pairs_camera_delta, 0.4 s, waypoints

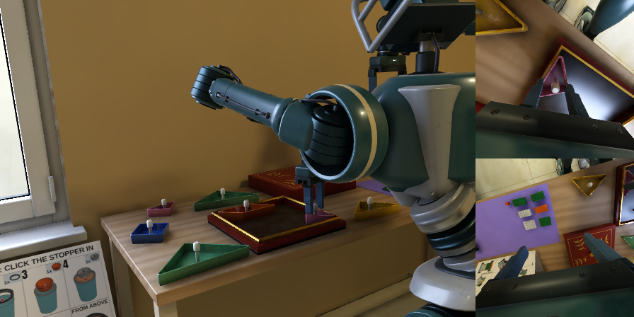R 467 -196 1263, 6 98 20, -88 14 -46, 110. L 209 130 1096, 6 98 20, -66 19 -73, 43. Base. Camera 404, -6 -98 -20

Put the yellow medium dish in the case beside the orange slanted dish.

L: position x=+12 y=-31 z=-2 rotation rx=+0.0 ry=-0.9 rz=-0.2 grip=+29 | base forward=+0 left=+0 turn_left=+0.0
